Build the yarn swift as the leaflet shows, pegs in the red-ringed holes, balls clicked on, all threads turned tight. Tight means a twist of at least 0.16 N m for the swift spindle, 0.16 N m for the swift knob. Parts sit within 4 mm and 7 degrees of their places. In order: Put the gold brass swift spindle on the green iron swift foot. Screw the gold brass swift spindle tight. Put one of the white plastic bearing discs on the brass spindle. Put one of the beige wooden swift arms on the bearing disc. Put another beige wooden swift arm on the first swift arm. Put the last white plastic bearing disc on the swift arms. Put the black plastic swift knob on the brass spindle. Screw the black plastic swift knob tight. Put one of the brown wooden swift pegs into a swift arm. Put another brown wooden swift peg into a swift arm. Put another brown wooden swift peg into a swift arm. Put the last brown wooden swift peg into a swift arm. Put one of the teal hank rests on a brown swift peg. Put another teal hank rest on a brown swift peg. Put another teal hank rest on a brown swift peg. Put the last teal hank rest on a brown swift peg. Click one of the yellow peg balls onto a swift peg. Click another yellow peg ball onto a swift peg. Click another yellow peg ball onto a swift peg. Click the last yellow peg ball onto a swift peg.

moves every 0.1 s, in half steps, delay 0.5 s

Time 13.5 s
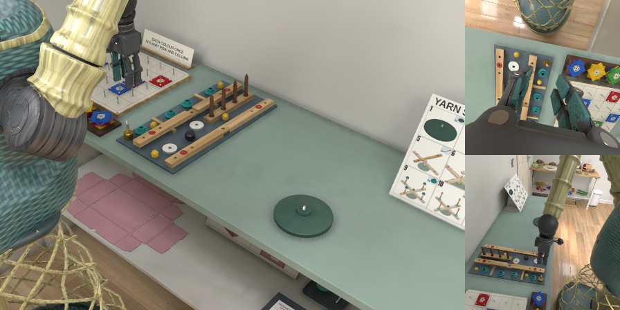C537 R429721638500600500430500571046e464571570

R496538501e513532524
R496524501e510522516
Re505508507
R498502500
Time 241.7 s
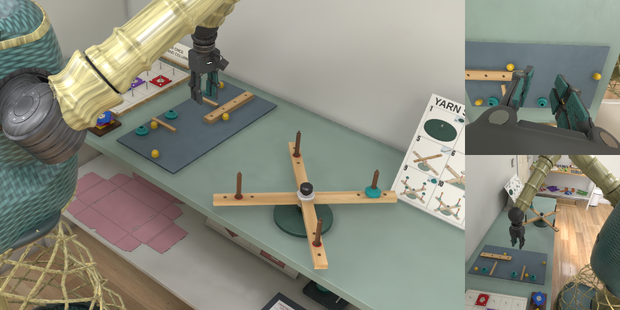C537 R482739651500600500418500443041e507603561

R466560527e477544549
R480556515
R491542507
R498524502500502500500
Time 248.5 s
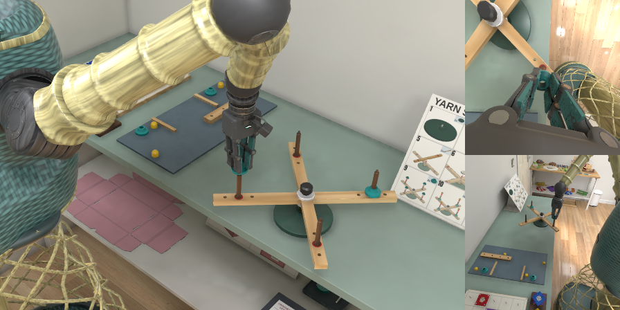C537 R510728553500600500418500443019e508589465

R500516502e511512506
R498518500e512512504
R498512500e508506503
Re502500502
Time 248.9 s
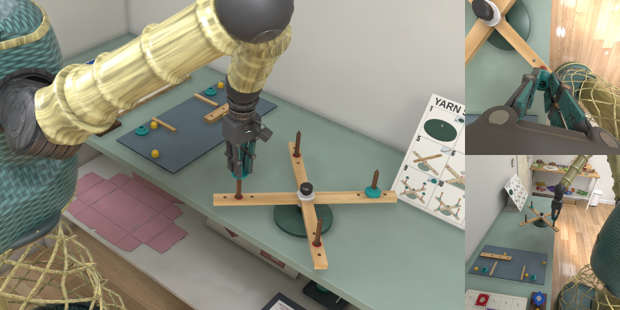C537 R510732552500600500418500443019e510590467

hold
hold
R500518500
R500538500
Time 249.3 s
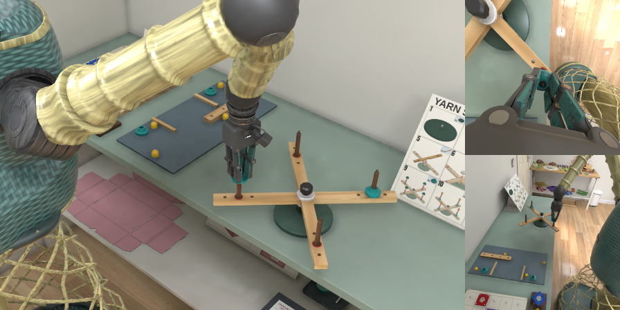C537 R510735552500600500418500443019e512591469

R500548502
R500546502
R500540500e521524519
R498530500e519522511
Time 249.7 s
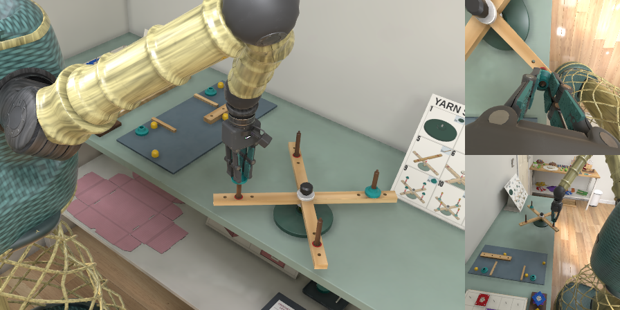C537 R510737552500600500418500443019e513592470

R498516498e509510507
R500504500e502500502
Re500502500
hold
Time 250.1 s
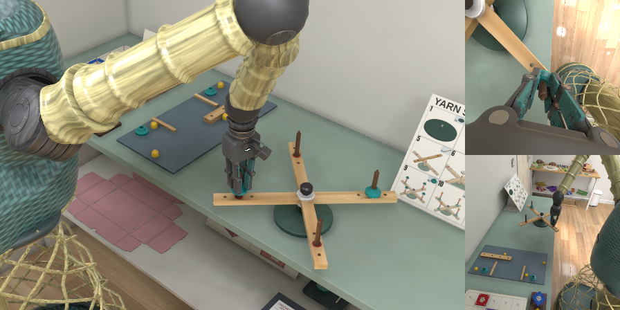C537 R510747553500600500418500443019e518596477

hold
R500500500500500500519
hold
hold
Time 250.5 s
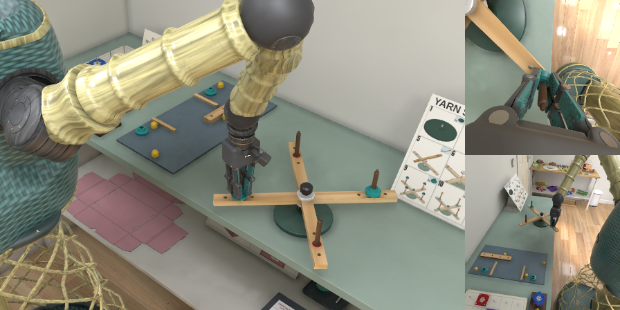C537 R510749552500600500418500443019e519598478

hold
hold
hold
R498480502500500500503
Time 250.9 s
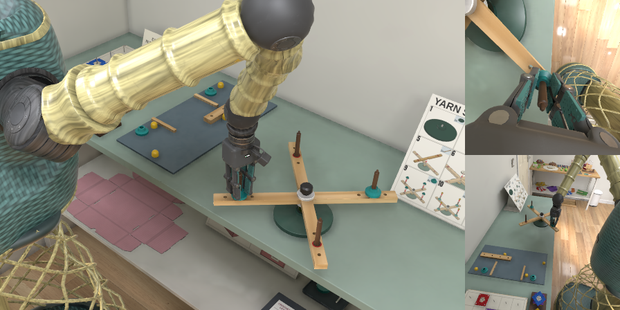C537 R510749552500600500418500443033e519598478

R498456502
R500426502
R499408508e458462443
R495402523e460466458
R494408544500498500500e467464489
R490430571e485468536
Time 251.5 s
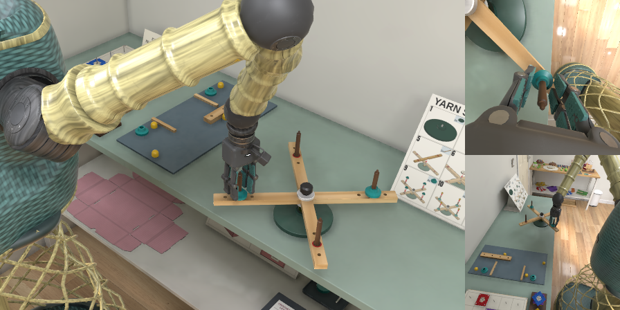C537 R510746553500600500418500443041e516595475

R484456595e503476579
R484488609e512486611
R484510615500498502500e518496628
R481524617e519508632
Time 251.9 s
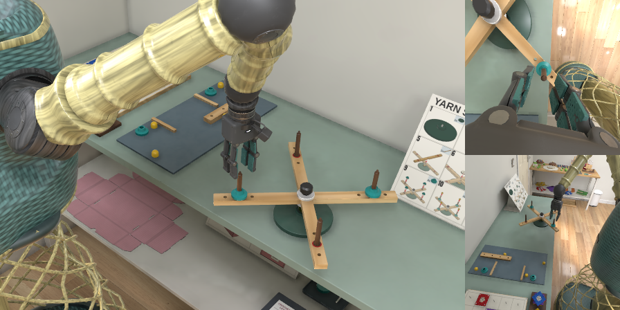C537 R510729555500600500418500443041e509589468

R481530617e516514630
R481534618e512522629
R481534617e507526622
R482534615502498500500e503530618
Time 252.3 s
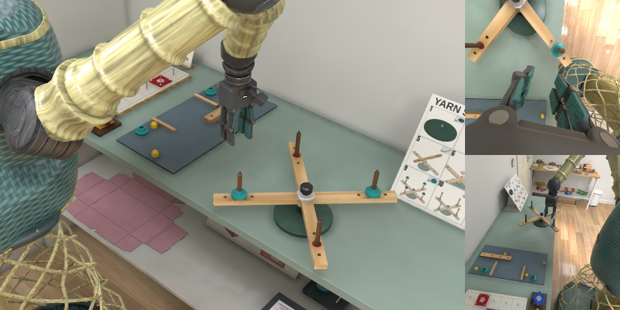C537 R507719576500600500418500442041e509583490

R479534616e500534615
R481534617e496540611
R481534617502498498500e493544606
R481534617e489546604
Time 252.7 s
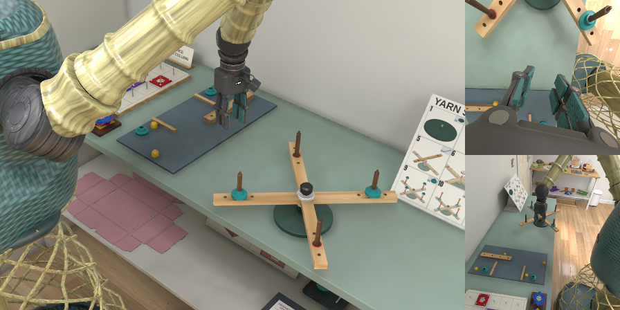C537 R503725601500600499418499442041e512586517

R482534615e486548599
R479536616e484554597
R479534616502498500500
R481534617
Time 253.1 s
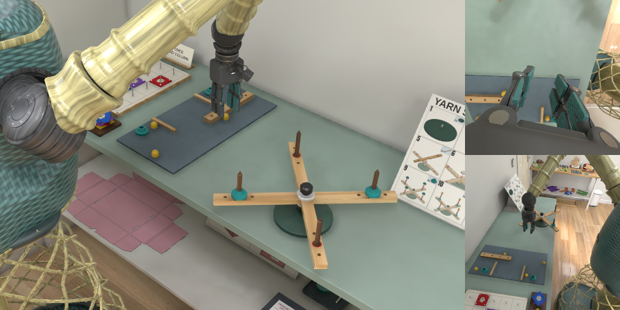C537 R500732626500600499419499441041e511595542

R482534615
R480536614e474566585
R479536616e472574583
R481536617502498498500
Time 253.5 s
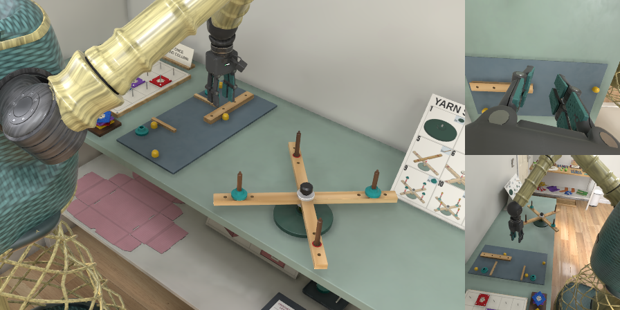C537 R497738648500600499419499441041e509603558

R482536613
R481538606
R482540596
R485540579e464574551
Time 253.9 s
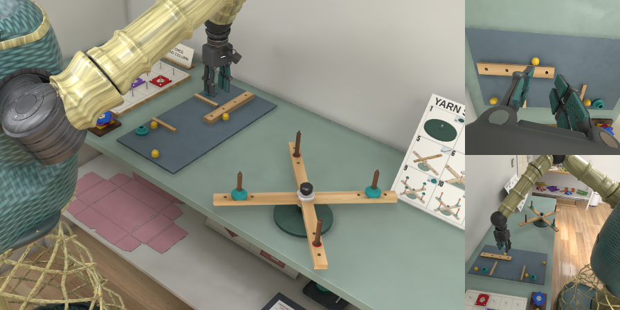C537 R493746676500600499420499440041e502620582

R490536557
R495530534
R495520518
R497510508502498500500
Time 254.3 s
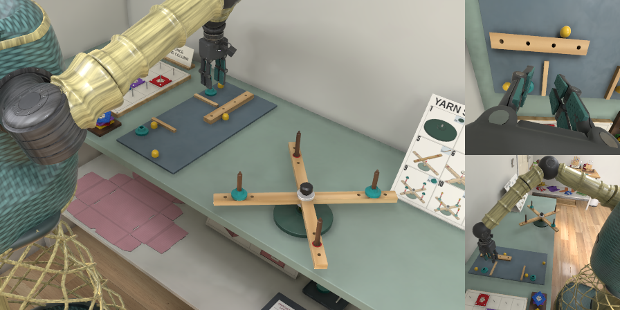C537 R489753699500600499420499439041e493637598

hold
hold
hold
R500516498
